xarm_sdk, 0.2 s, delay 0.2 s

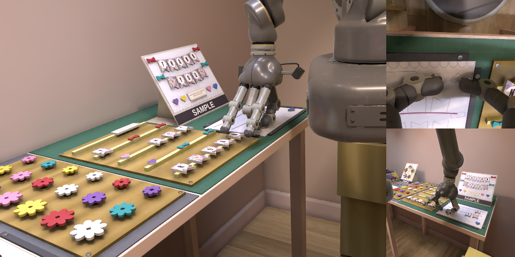R 287 -276 5, 5 14 -99, 33 93 15, 20, tips 0 -22 156, 30 122 159, 0 21 160, -30 125 157. Camera 151 700 321, 29 -91 -30, -96 -28 -9
arm.set_servo_cartesian([287.1, -276.3, 5.4, 171.6, 0.1, 160.4])
arm.set_gripper_position(111)
arm.move_thumb(0.0, -21.8, 155.9)
arm.move_index(30.3, 122.4, 159.1)
arm.move_middle(0.0, 21.5, 160.1)
arm.move_ring(-30.3, 124.5, 157.2)

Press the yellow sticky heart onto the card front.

arm.set_servo_cartesian([288.2, -273.9, 16.9, 170.9, -0.1, 160.5])
arm.set_gripper_position(192)
arm.move_thumb(0.0, -32.6, 160.5)
arm.move_index(30.3, 125.1, 156.5)
arm.move_middle(0.0, 25.5, 160.1)
arm.move_ring(-30.3, 124.1, 157.4)
